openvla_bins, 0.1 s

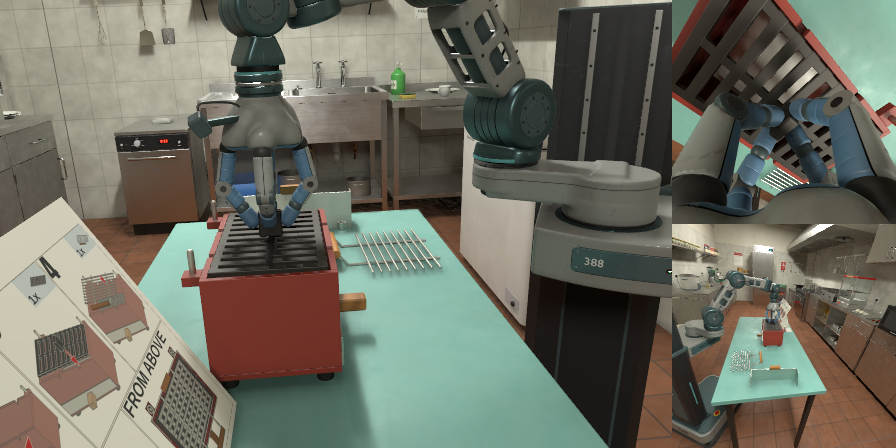R -90 -12 734, 3 95 32, -8 -32 94, 8, tips 0 -13 153, 21 0 157, 0 14 154, -23 0 157. Base. Camera 400, -4 -95 -31

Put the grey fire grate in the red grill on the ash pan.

128 137 131 128 128 128 0 128 128 128 128 128 128 128 128 128 128 128 128 128 128 128
